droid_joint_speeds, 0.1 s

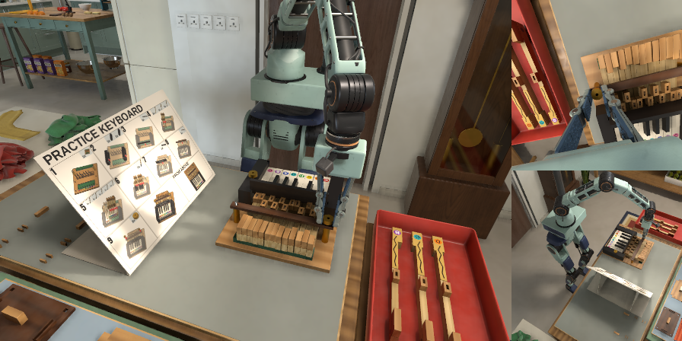R joints -28 51 -1 79 0 49 24, 560 265 106, 1 -1 -100, 6 -100 1, 23. Torso joints 437. Base. Camera 1144 308 579, -79 -30 -54, -35 94 0

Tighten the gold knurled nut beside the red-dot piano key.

[-0.34, 0.00, -0.51, 0.07, 0.47, -0.07, 1.80, 0.92, 0.000, 0.000, 0.000, 0.00]
